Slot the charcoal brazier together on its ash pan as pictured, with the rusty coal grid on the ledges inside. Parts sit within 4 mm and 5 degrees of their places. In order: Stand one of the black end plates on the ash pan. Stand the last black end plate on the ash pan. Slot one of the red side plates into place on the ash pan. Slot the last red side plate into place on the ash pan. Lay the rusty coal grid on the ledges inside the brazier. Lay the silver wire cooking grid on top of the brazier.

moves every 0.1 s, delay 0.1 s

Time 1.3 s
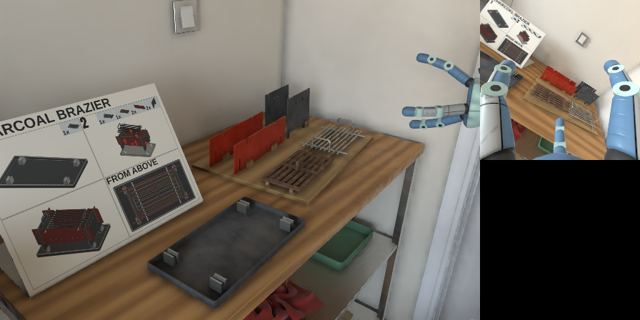C526 R589563445413506549549495587142t500418647i571541647m429541647e598500369

hold
R500498500
R500493500e500493499
R500486500e502486500
R500480500e501480499
R499476500e499479497
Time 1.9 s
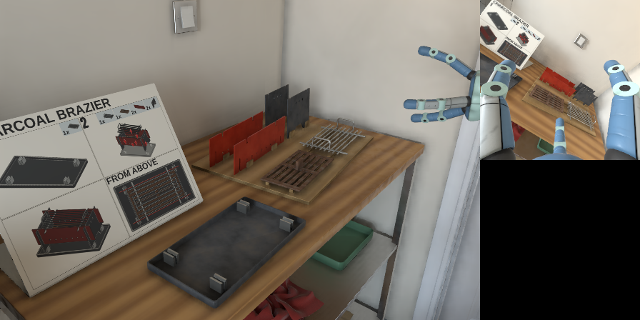C526 R589558445413506549549495587142t500418647i571541647m429541647e598497368

R499474500e499478496
R500476500e500479498
R500478500e501479499
R500479500e502478500
R499478500500500501500e502477500
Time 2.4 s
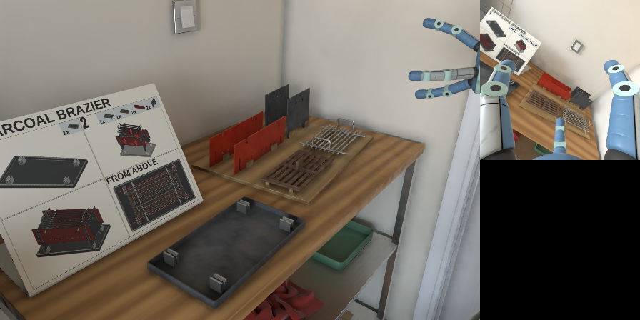C526 R589545445413506549549495587142t500418647i571541647m429541647e598486367

R499478501e503477501
R499479501e503477501
R500480500e503477501
R500481500e504477501
R500482500e505477501
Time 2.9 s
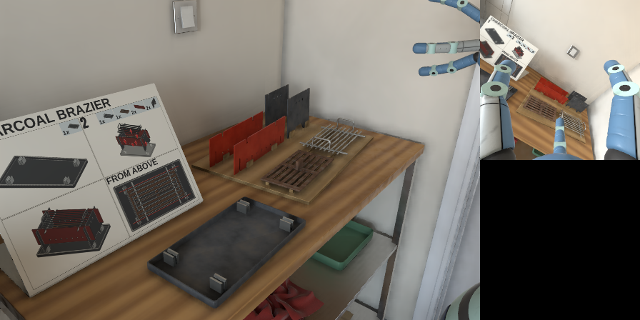C526 R589533445413505549549495587142t500418647i571541647m429541647e599473367

R500485500e506478502
R500490500500500499500e507482503
R500497500
hold
hold
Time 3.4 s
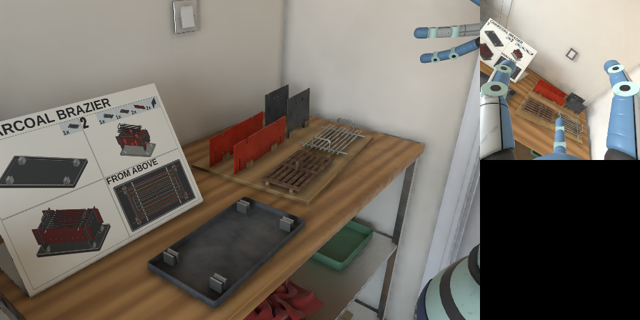C526 R588528445413506549549495587142t500418647i571541647m429541647e602463368

hold
hold
hold
B501498498
B502494495
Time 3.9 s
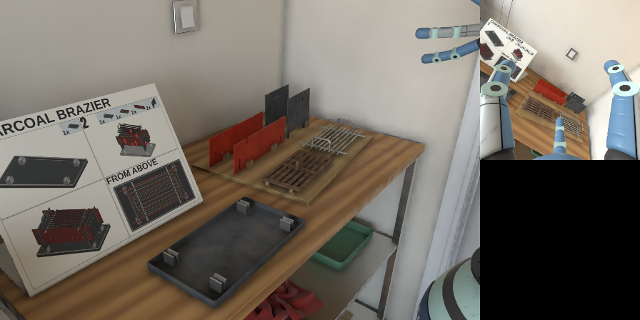C526 R589528445413506549549495587142t500418647i571541647m429541647e602464368

B503489491
B504484488
B505479484
B506476481
B507473479
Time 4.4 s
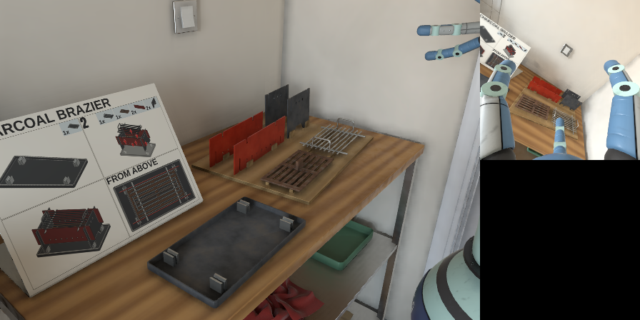C526 R594528454416506553553495585142t500418647i571541647m429541647e603464374

B508469476
R500500501 B509467474
B509465472
B509464472
B509463471
